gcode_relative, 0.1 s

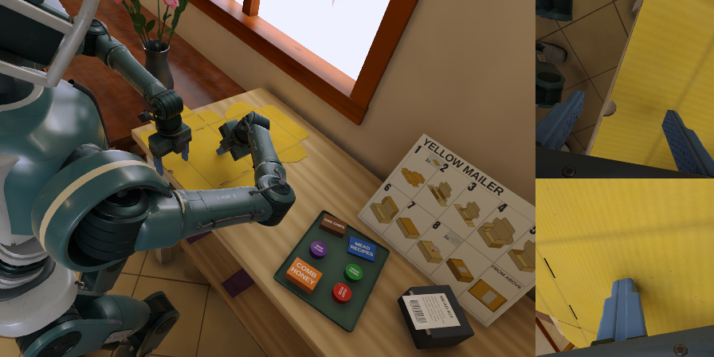R 526 21 16, -3 54 -84, -10 -84 -53, 0. L 365 57 28, 4 -2 -100, 100 3 4, 80. Base. Camera -77 -538 773, 60 36 -71, 66 -73 18

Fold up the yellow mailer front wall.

T1 G91 G1 X13.0 Y5.0 Z4.7 A-0.1 B-0.1 C-3.4 S0.0
T2 G91 G1 X11.1 Y15.7 Z0.6 A-2.6 B2.0 C-2.2 S80.2
